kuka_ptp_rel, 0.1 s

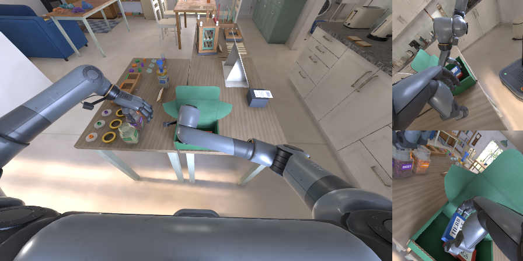R joints 44 23 -66 102 14 -83 72, 536 66 945, 0 0 -100, 99 12 0, 70, tips 18 3 124, 27 89 125, 6 90 125, -16 89 121. L joints 26 73 -21 110 108 -76 -54, 502 263 1035, 0 -1 -100, -7 100 -1, 52, tips 17 -13 123, 27 -81 125, 6 -81 125, -16 -81 121. Torso joints 736. Base. Head 2 54. Camera 124 3 1481, 59 2 -81, 3 -100 0

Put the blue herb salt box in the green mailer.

R: PTP_REL {A1 -0.02, A2 -1.56, A3 -1.13, A4 -3.38, A5 -1.23, A6 1.09, A7 2.30}
R: GRIP(54.9)
L: PTP_REL {A1 -0.03, A2 -0.03, A3 -0.03, A4 -0.05, A5 -0.03, A6 0.02, A7 -0.06}
L: GRIP(51.7)
